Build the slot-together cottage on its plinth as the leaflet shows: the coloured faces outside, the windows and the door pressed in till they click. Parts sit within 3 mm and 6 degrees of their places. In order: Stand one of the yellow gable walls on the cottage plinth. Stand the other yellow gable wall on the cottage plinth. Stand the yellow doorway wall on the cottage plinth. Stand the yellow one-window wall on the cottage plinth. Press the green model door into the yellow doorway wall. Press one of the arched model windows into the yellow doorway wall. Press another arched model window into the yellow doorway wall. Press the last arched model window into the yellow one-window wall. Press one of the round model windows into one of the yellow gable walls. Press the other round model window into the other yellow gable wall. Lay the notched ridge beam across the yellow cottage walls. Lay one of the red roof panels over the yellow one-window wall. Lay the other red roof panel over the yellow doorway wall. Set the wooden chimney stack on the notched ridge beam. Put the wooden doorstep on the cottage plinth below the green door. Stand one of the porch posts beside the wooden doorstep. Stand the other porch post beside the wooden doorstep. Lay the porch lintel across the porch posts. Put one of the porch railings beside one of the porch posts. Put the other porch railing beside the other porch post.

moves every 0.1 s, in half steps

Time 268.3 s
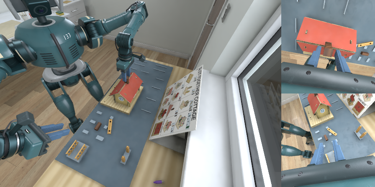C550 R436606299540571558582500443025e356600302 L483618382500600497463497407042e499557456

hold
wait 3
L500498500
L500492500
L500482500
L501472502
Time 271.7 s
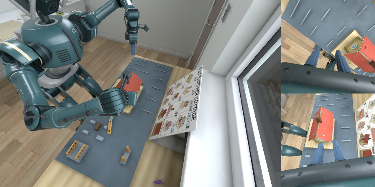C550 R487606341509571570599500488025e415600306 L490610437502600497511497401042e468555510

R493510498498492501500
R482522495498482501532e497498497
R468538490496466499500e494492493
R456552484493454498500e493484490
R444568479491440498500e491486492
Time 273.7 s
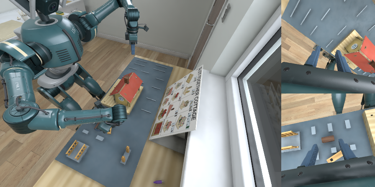C550 R452651326446582519532500595057e409590301 L490610437502600497511497401042e468554510

R479526506498504501500
R473534508498504501500
R473536508
R481526506
R490514503
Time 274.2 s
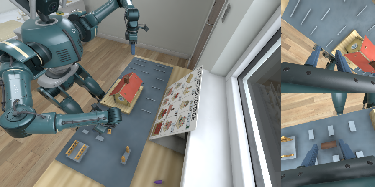C550 R446659327446582519534501594057e406594299 L490610437502600497511497401042e468554510

hold
hold
R500500500500502500476
hold
hold
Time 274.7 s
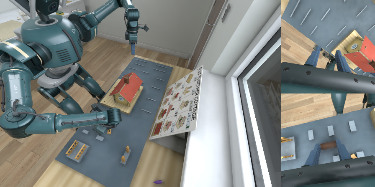C550 R446659328446582519535501594043e405594298 L490610437502600497511497401042e468554510

hold
hold
hold
R500494500
R500486500500498500500
R501474502500496500500
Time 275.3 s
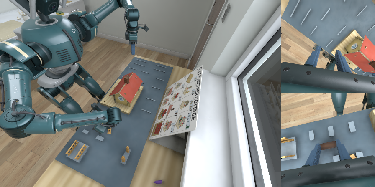C550 R446657328446582519534501594043e405593298 L490610437502600497511497401042e468554510

R500466506500492500500
R499460513501482502500
R502458520501468502500e527464513
R503460530500450500500e541444526
R505462538500436500500e548430536
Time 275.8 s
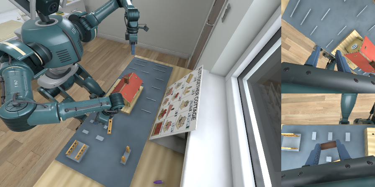C550 R446647333443582502506501600043e410585301 L490610437502600497511497401042e468555510

R504466544500426500500e554424549
R507466546498422501500e551432554
R509466545498422501500e543440554
R511464547500422500500e537442556
R512466549500422500500e530448554
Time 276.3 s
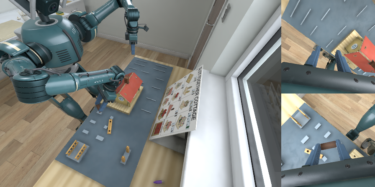C550 R448639344452581467445501584043e422568314 L490610437502600497511497401042e468555510

R512466549498422501500e525442557
R514466550498422501500e520446557
R515468552498422501500e514456550
R515470554498422501500e510466541
R517470553498422501500
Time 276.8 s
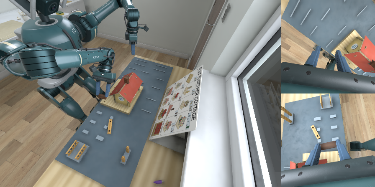C550 R453629358490580441402502519043e427556328 L490610437502600497511497401042e468555510

R518476555498424499500
R519484557498424499500
R517492560497422497500
R518500562497422497500e503484524
R518508562496422495500
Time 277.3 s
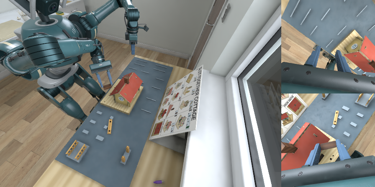C550 R457626372529579445410503457043e428551336 L490610437502600497511497401042e468555510

R516518562496424493500
R515532560497428490500
R514548554497434488500e522532510
R515566544499448488500
R518576532499460488500
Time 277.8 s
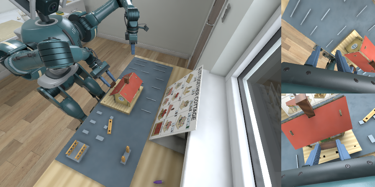C550 R461639388564572473455506411043e433556340 L490610437502600497511497401042e468555510

R520574519499474490500
R521562507500486492500
R520542498501494496500
R517522495501498498500
R517510493
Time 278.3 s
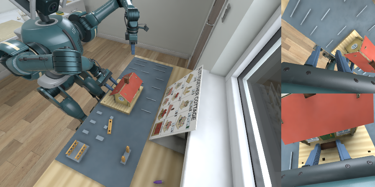C550 R466650389570569480465508407043e437565342 L490610437502600497511497401042e468555510

R515508494
R509506495
R504502499
hold
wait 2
R500500500499500498500
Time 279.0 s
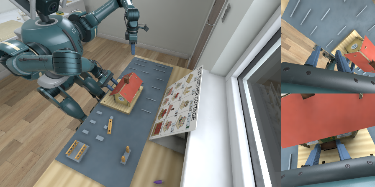C550 R468651388570569479464508407043e437566342 L490610437502600497511497401042e468555510

R502502499
R502506499
R500508500
R500508500
R500506500
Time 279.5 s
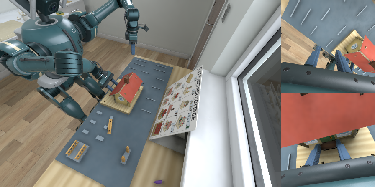C550 R468653388570568479464508407043e438567342 L490610437502600497511497401042e468555510

R496504499
R491502496
R493502496500500508500
R497502497501502516500
R499504498500502521500
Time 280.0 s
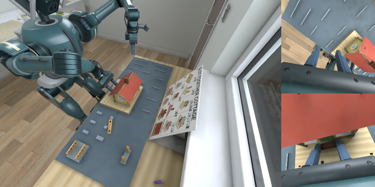C550 R468653388565573479463506407043e437567341 L490610437502600497511497401042e468555510

R502504499500500521500
R502504499500500521500
R502506501500500521500
R504506501499500513500
R502506501
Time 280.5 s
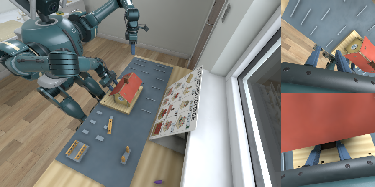C550 R468655388553582479463500407043e436565339 L490610437502600497511497401042e468555510

R502506501500500500500
R502506501
R502506501
R502506501
R502508501
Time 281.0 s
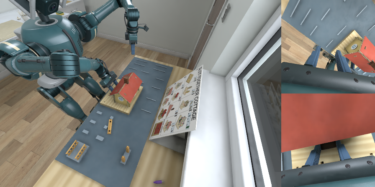C550 R468656388553582479463500407043e436566339 L490610437502600497511497401042e468555510

R502506501
R502506501
R502504501
R502504501
hold
hold
R500500500500500500500
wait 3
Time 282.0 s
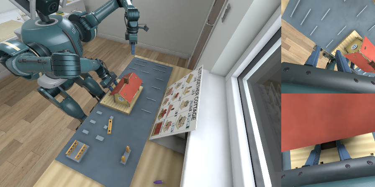C550 R468657388553582478463500407043e437567340 L490610437502600497511497401042e468555510

R500500500500500500515
R500500500500500500508
hold
hold
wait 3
R497494503
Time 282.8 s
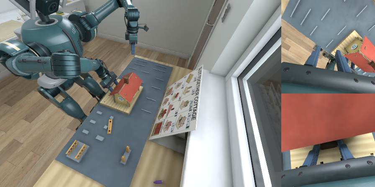C550 R468657388553582478463500407051e437567340 L490610437502600497511497401042e468555510

R491484505
R481468506
R476452503501502502479
R477432498503506503500
R485418485503512503500
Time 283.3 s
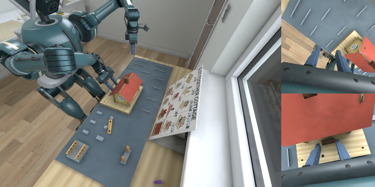C550 R464647389552583478461500408037e434560338 L490610437502600497511497401042e468555510

R498412465502518506500
R509416445505524509500
R518424426508532512500
R523434412508538514500
R527448405510544514500
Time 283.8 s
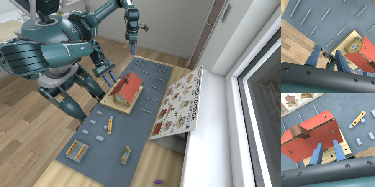C550 R466626373538588471440500420030e420550323 L490610437502600497511497401042e468555510

R529466398512548513500e456500450
R532484393514548513500
R534500393516548512500
R534516393515550510500
R532528393515550508500
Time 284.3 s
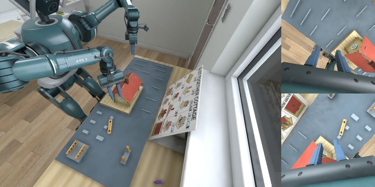C550 R474623345515595472411501454030e412555311 L490610437502600497511497401042e468555510

R532532395517550508500e493534475
R534534394518550505500e496534480
R537534396520550503500e499538484
R537534398519550501500e505542488
R537532398518550499500e510542493
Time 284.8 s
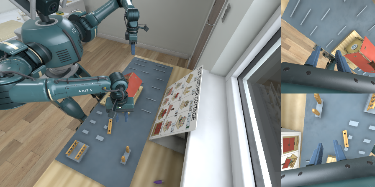C550 R483631318500599486400500498030e411565306 L490610437502600497511497401042e468555510

R536532400518546499500e516542499
R533528411516542497500
R528524430512534497500
R521516450507524496500
R514508469505516496500
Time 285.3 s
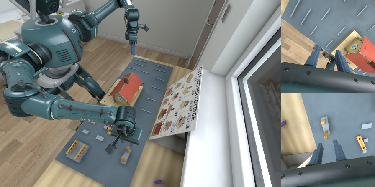C550 R490638297499600499405500532030e417575307 L490610437502600497511497401042e468555510

R507504488
R503502497
hold
hold
R498512501500504500500
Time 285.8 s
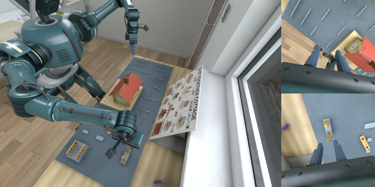C550 R491639295500600500406500535030e418576308 L490610437502600497511497401042e468555510

R494524500500508500500
R493540498498508501500
R495544497498506501500
R498542499
R498532501
